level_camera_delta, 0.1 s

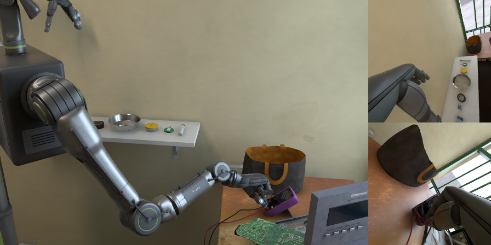R 307 827 1222, 50 85 -16, 78 -35 52, 0, tips 14 48 149, 20 60 149, 7 53 80, -12 50 71, -26 48 65. L -512 229 1634, 0 100 0, -80 0 -60, 114, tips 18 13 147, 25 -124 148, 5 -124 149, -15 -125 145, -33 -123 122. Camera 889, 0 38 93, 100 0 0

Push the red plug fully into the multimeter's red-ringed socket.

R504507501500500500500t504513496i502491497m500500500r500500500l501500499 L501500500500500500500
